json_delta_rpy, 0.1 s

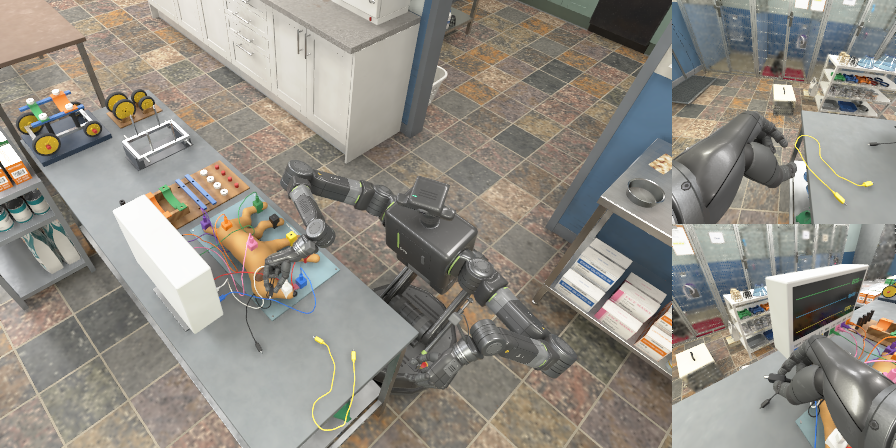R 622 -153 250, 58 33 -75, 60 -79 12, 1, tips 15 35 125, 16 58 126, 6 45 63, -10 42 56, -22 41 51. L 500 300 253, 24 -63 -74, -94 -34 -1, 15, tips 15 -26 124, 15 -68 126, 6 -43 74, -10 -40 66, -21 -39 59. Base. Camera 1034 494 1446, -47 -45 -76, -73 68 5

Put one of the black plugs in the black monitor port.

{"right": {"position": {"x": 1.7, "y": -22.3, "z": -4.1}, "rotation": {"roll": -0.5, "pitch": -0.3, "yaw": -2.4}, "grip": 0.00}, "left": {"grip": 0.16}}
